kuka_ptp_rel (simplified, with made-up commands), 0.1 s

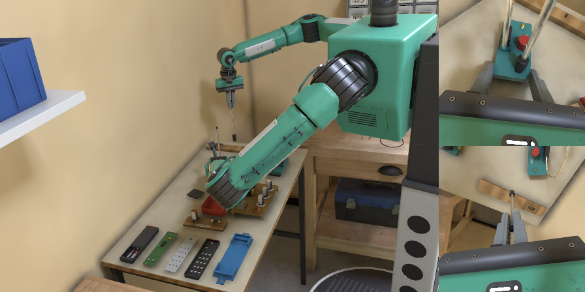R joints 90 19 -100 72 -87 80 -87, 695 -83 242, 0 0 -100, 65 76 0, 7. L joints 41 36 -74 84 -130 16 2, 653 92 21, 55 -61 -57, -74 -67 0, 58. Torso joints 759. Base. Camera -338 1208 887, 59 -67 -45, -78 -61 -11

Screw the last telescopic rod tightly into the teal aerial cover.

R: PTP_REL {A1 -0.33, A2 -2.32, A3 0.43, A4 -2.49, A5 0.10, A6 0.43, A7 -10.38}
R: GRIP(0.0)
L: GRIP(52.2)
